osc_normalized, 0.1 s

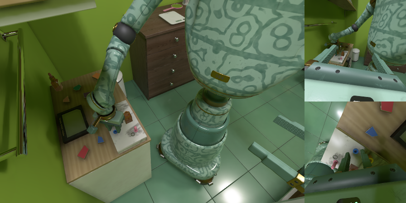R 416 -291 72, -1 0 -100, 39 -92 -1, 32. L 316 159 381, -27 -96 -7, -95 28 -12, 110. Base. Camera 584 51 676, -51 -38 -77, -60 80 -1

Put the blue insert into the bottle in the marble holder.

[0.000, -0.003, -0.032, 0.000, 0.000, 0.000, 0.42, 0.000, 0.000, 0.000, 0.000, 0.000, 0.000, -1.00, 0.000, 0.000, 0.000]
